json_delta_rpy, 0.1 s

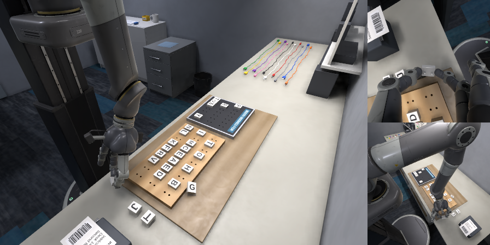R 368 -216 843, -6 -41 -91, -82 54 -19, 29, tips 0 -28 176, 30 99 175, 0 24 178, -30 97 176. Camera 755 -492 1373, -36 71 -60, 90 44 -2

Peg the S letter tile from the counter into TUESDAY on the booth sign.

{"arm": {"position": {"x": 2.3, "y": 6.6, "z": -0.1}, "rotation": {"roll": -3.9, "pitch": 2.2, "yaw": 1.3}, "grip": 0.09}}
